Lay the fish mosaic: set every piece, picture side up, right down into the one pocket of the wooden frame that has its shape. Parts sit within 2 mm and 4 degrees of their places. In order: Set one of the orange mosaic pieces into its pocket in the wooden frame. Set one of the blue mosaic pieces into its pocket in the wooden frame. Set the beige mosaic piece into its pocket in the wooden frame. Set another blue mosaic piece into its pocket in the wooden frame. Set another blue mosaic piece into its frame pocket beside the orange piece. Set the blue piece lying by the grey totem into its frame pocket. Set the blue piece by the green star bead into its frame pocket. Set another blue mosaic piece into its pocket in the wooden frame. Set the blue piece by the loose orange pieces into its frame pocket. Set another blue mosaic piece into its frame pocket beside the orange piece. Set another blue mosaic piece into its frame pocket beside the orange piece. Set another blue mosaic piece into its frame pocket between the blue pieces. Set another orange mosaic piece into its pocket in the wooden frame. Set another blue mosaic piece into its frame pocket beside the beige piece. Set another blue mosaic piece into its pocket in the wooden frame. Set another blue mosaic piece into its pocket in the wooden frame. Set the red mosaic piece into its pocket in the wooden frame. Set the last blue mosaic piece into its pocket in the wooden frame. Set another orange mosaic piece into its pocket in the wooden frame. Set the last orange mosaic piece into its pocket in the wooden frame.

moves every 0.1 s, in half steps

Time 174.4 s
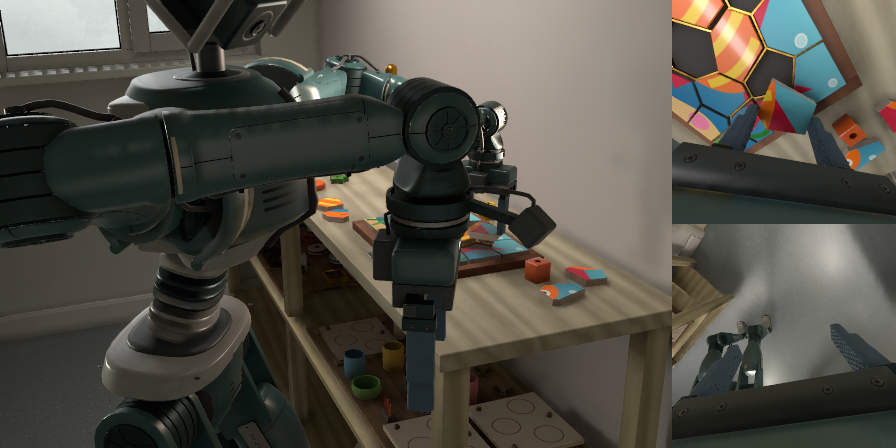C520 R519590399501600500480501402110e445540381 L568635610499600500588501453063e503565639

L509500628503414500500
L508502624502418499500
L509504616502424499500
L506514594502436499500
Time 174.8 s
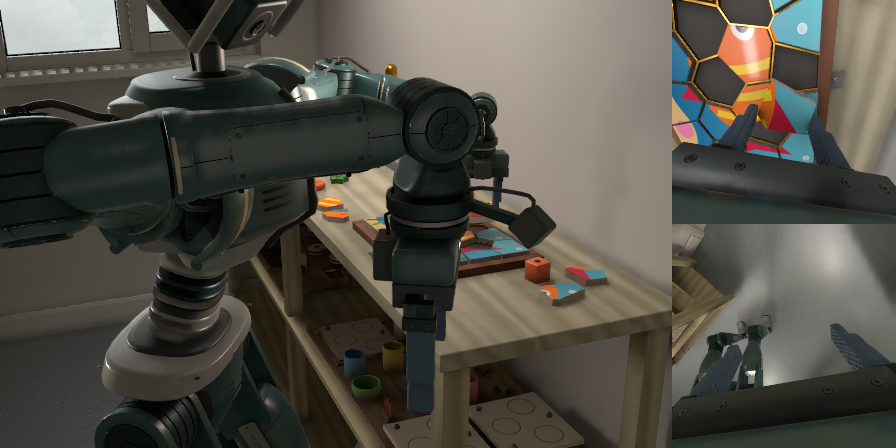C520 R519590399501600500480500402110e445540381 L570636635499600500600501510063e497566641

L507522570502450499500
L505528540501466502500
L503526519501478502500
L500516506
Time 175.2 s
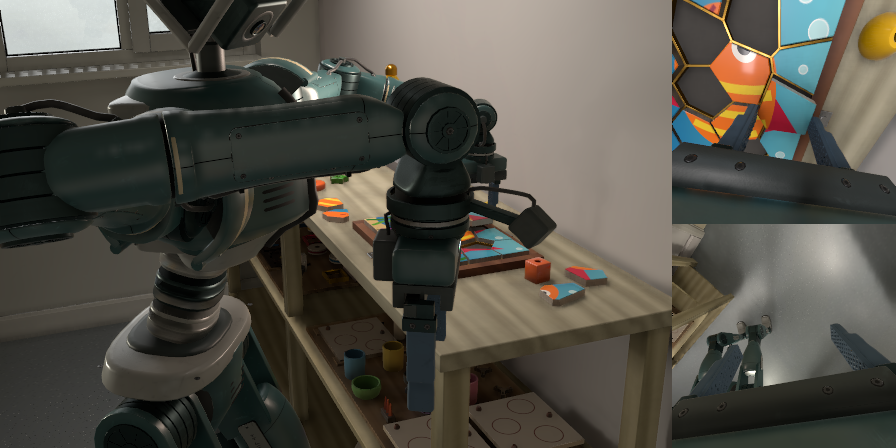C520 R519590399501600500480500402110e445540381 L571641643498600501595501532063e499566640

hold
hold
hold
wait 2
L502504499
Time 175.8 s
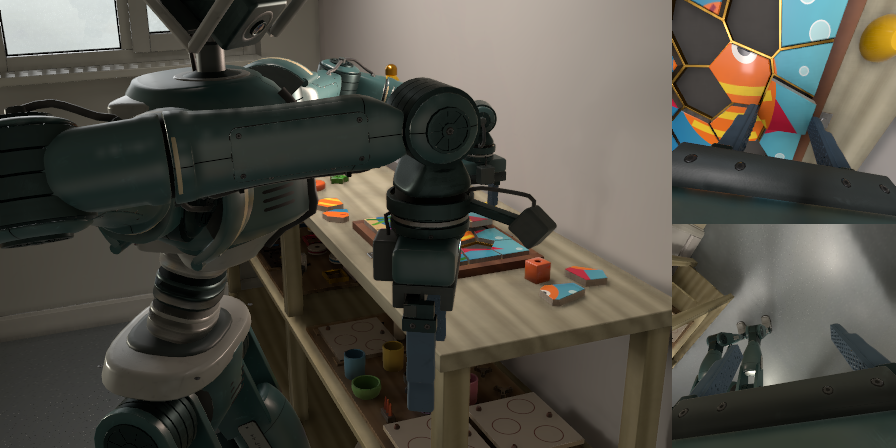C520 R519590399501600500480500402110e445540381 L571641643498600501595501532063e499566640

L502510499
L500516500
L500518500
L500516500
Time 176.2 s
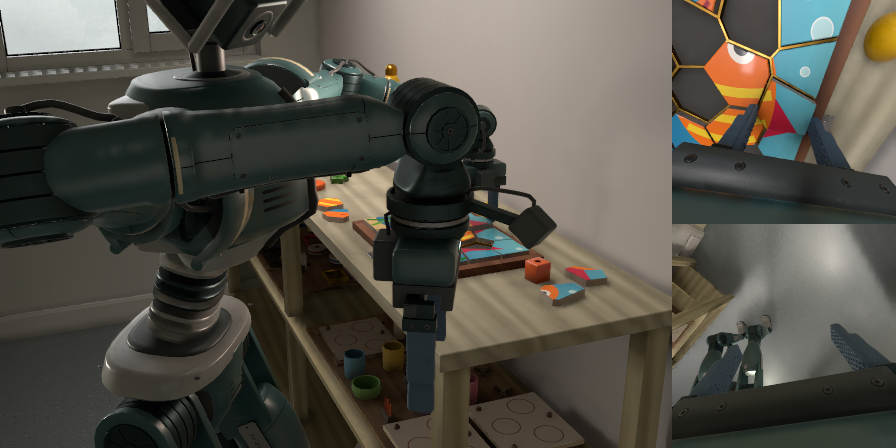C520 R519590399501600500480500402110e445540381 L571644643498600501595501532063e500566640

L500510500
hold
L500502500500498500500
L500500500
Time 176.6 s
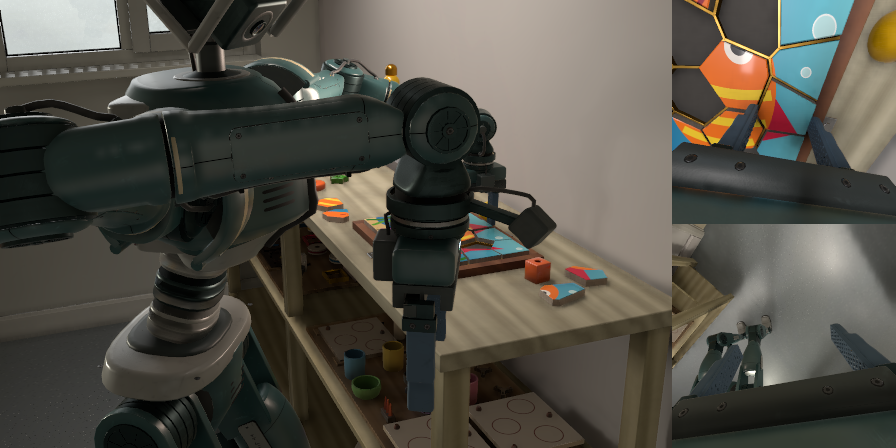C520 R519590399501600500480500402110e445540381 L571646643499600501595501532063e501567639

hold
L500500500500500500510
L500500500500500500508
hold
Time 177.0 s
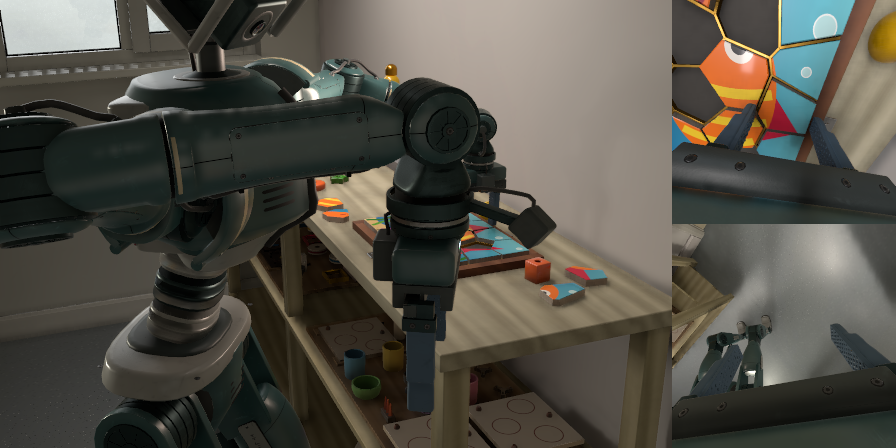C520 R519590399501600500480500402110e445540381 L571646643498600500595501533073e501567639

hold
hold
hold
L500486500
L502470499
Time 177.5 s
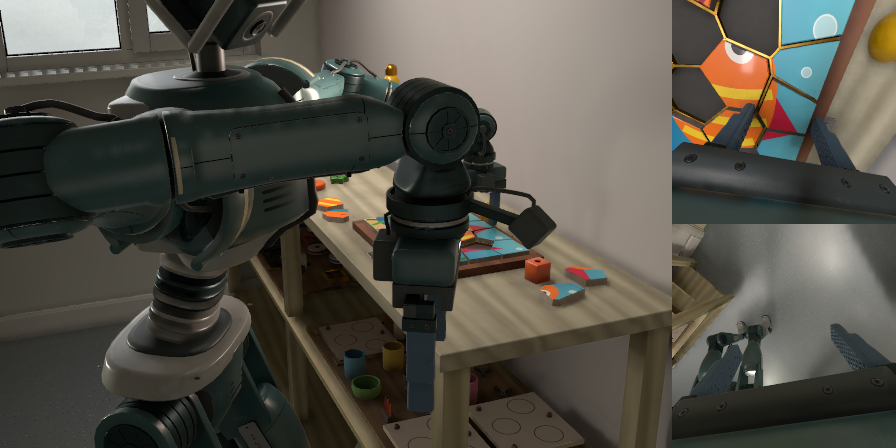C520 R519590399501600500480500402110e445540381 L571645643498600500595501533071e501567640

L513458481500498500500
L530460459
L551474430500496500500
L567490412
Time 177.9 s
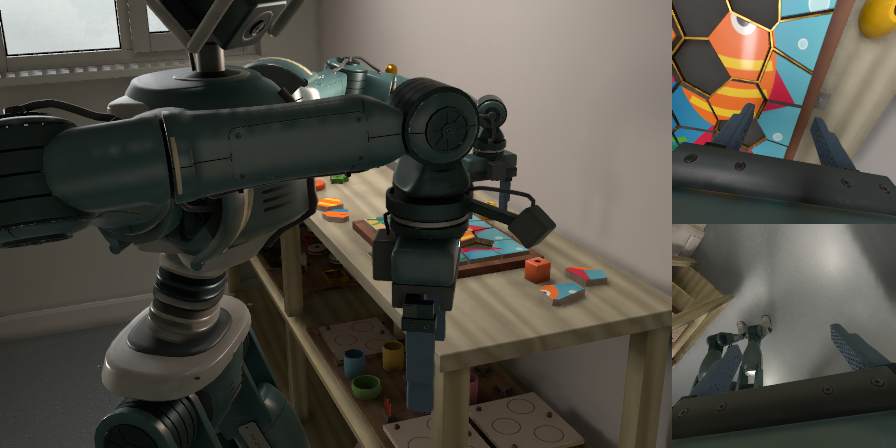C520 R519590399501600500480500402110e445540381 L577637635499600500594501534071e505565638

L573500401500496500500
L575502400500494500500
L573500401499494498500e580488446
L572500400499496498500
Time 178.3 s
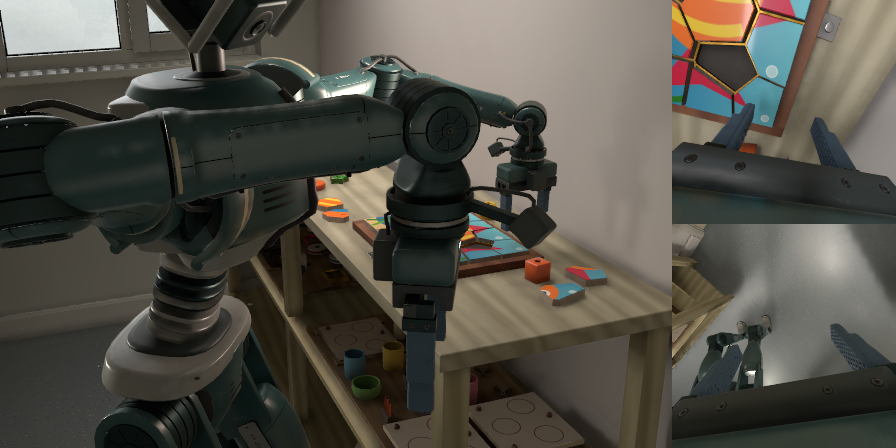C520 R519590399501600500480500402110e445540381 L592638614498600500593501538071e522564628

L573498401502496499500
L573500401500494500500
L569500408
L561502417499496498500
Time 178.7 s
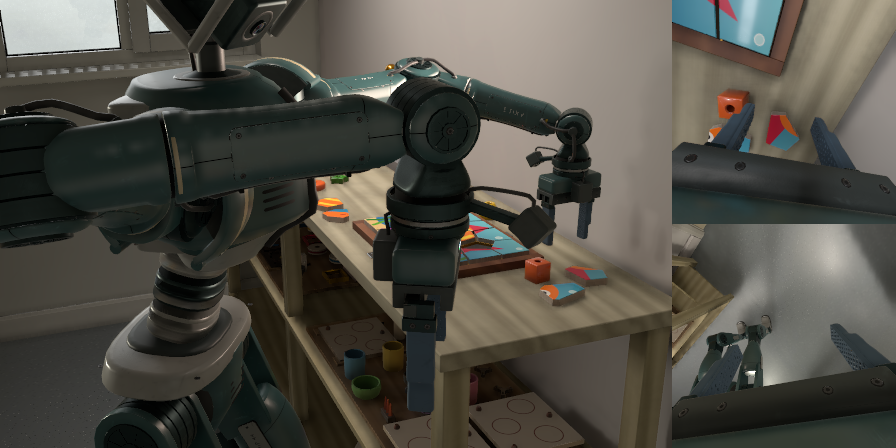C520 R519590399501600500480500402110e445540381 L607637594498600500591501541071e537564612

L546512437
L532526457502496499500
L516532479
L506528492
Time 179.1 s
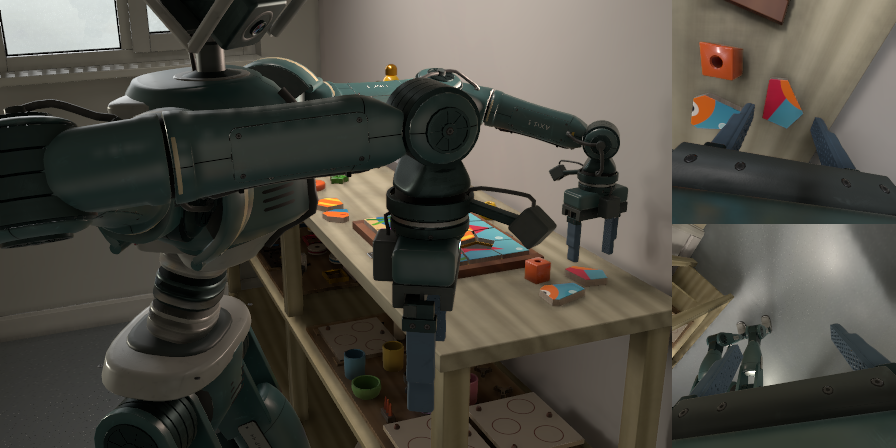C520 R519590399501600500480500402110e445540381 L614642584499600501590501543071e544568601

L501516502
hold
hold
hold
L502506499
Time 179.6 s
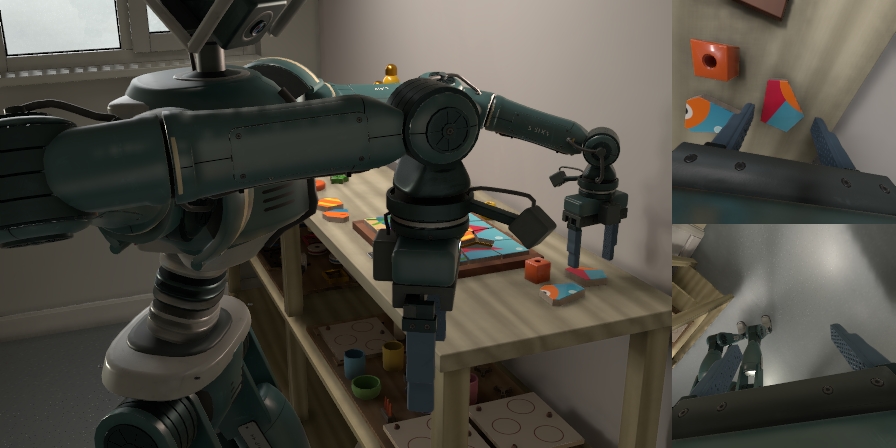C520 R519590399501600500480500402110e445540381 L614644584499600501590501543071e545569601

L503514500
L502522499
L500524500
L500520500
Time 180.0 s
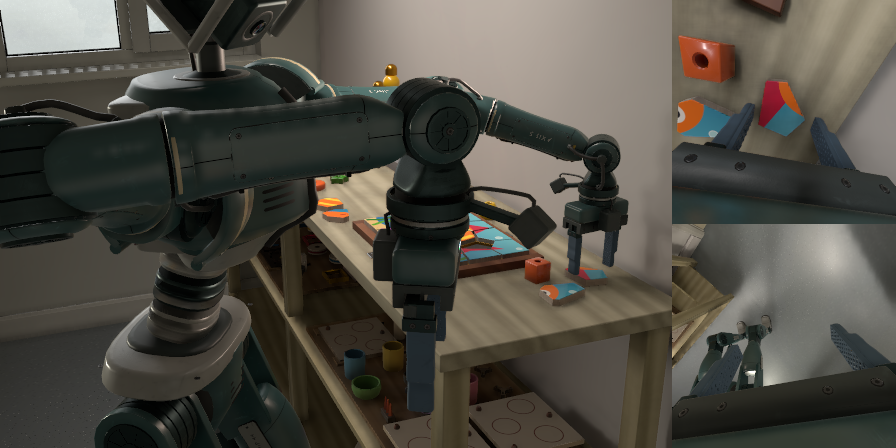C520 R519590399501600500480500402110e445540381 L615648584499600501590501543071e545571599

L500514500
hold
L500502500
hold
hold
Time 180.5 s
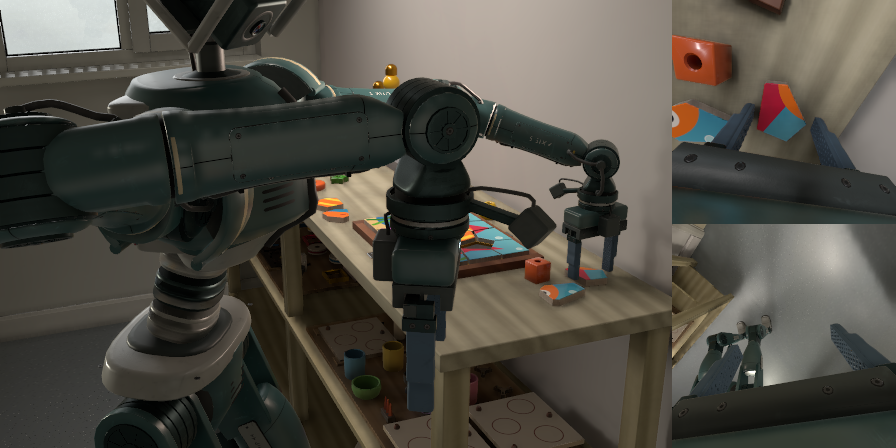C520 R519590399501600500480500402110e445540381 L615649584499600501590500543071e545572599

L500500500500502500483
hold
hold
hold
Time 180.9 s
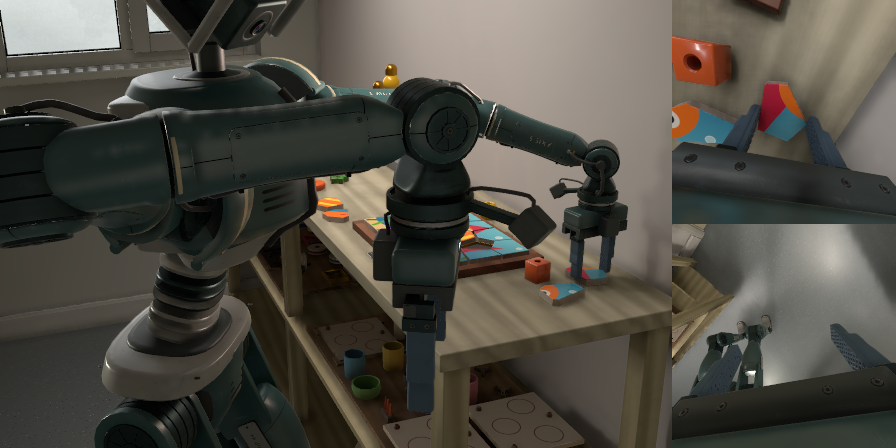C520 R519590399501600500480500402110e445540381 L614649584499600501591500542057e545572599

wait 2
L500484500500498500500
L500468503500494500500
L493444514500484500500
L483432530500470500500
